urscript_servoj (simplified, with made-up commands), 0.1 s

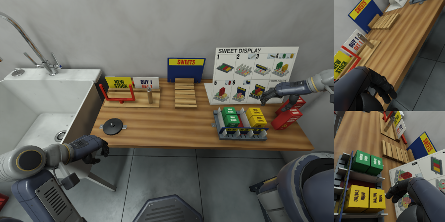R joints 83 85 -86 53 120 -84 -83, 429 -544 145, 0 0 -100, 62 78 0, 66, tips 15 6 125, 24 86 126, 6 87 125, -10 40 63, -21 39 58. L joints 31 2 -8 133 36 -112 -42, 332 199 102, 0 0 -100, -77 64 0, 14, tips 15 -32 124, 24 -61 126, 7 -60 125, -10 -40 66, -22 -40 59. Torso joints 540. Base. Camera 107 -14 615, 61 -10 -78, -16 -99 0
right: servoj([1.4463, 1.4761, -1.4996, 0.9331, 2.0887, -1.4741, -1.4489])
right: rq_move(81)
right: set_thumb([0.015, 0.006, 0.125])
right: set_index([0.024, 0.086, 0.126])
right: set_middle([0.006, 0.087, 0.125])
right: set_ring([-0.010, 0.040, 0.063])
right: set_little([-0.021, 0.039, 0.058])
left: servoj([0.5437, 0.0426, -0.1338, 2.3272, 0.6299, -1.9582, -0.7408])
left: rq_move(219)
left: set_thumb([0.015, -0.032, 0.124])
left: set_index([0.024, -0.061, 0.126])
left: set_middle([0.007, -0.060, 0.125])
left: set_ring([-0.010, -0.040, 0.066])
left: set_little([-0.022, -0.040, 0.059])
set_torso([0.540])
set_base([0.000, 0.000, 0.0000])

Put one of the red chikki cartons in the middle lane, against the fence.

right: servoj([1.5475, 1.4865, -1.5022, 1.0111, 2.0617, -1.3367, -1.2294])
right: rq_move(83)
right: set_thumb([0.015, 0.007, 0.125])
right: set_index([0.024, 0.087, 0.126])
right: set_ring([-0.010, 0.040, 0.065])
right: set_little([-0.021, 0.039, 0.060])
left: servoj([0.5441, 0.0413, -0.1336, 2.3250, 0.6293, -1.9563, -0.7430])
left: set_ring([-0.010, -0.040, 0.065])
left: set_little([-0.021, -0.040, 0.059])
set_base([0.000, 0.000, 0.0001])
